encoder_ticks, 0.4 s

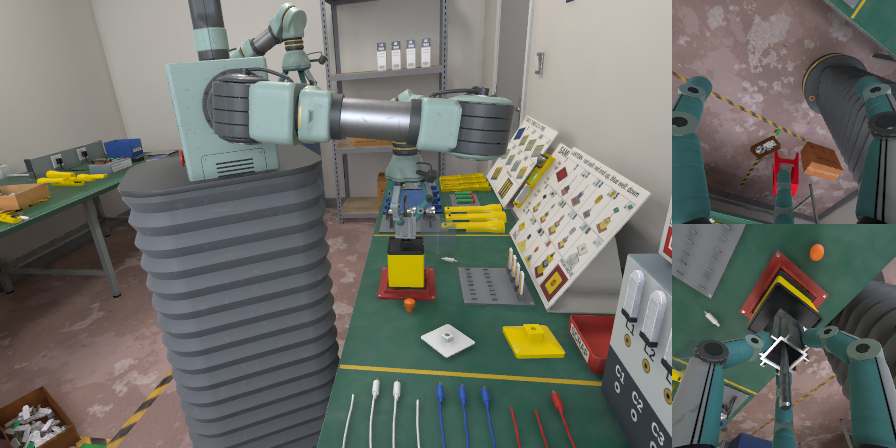R joints 81 33 -90 123 -133 109 78, 389 -109 186, -1 1 -100, -92 39 1, 39, tips 0 -21 146, 25 15 145, -29 16 147. L joints 150 82 -116 116 -136 158 -92, 304 450 432, 0 0 -100, 50 -87 0, 142, tips 0 82 147, 71 -41 147, -71 -41 147. Torso joints 430. Base. Camera -35 -911 532, 28 89 -37, 94 -33 -8
2974,2422,1029,3449,533,3293,2935,39,0,-21,146,25,15,145,-29,16,147,3756,2984,732,3368,497,3851,1005,142,0,82,147,71,-41,147,-71,-41,147,430,0,0,2048

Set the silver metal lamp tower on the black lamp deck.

2967,2423,1025,3449,526,3289,2936,25,0,-15,144,20,13,144,-19,9,144,3756,2984,732,3368,497,3851,1005,142,0,82,147,71,-41,147,-71,-41,147,430,0,0,2048
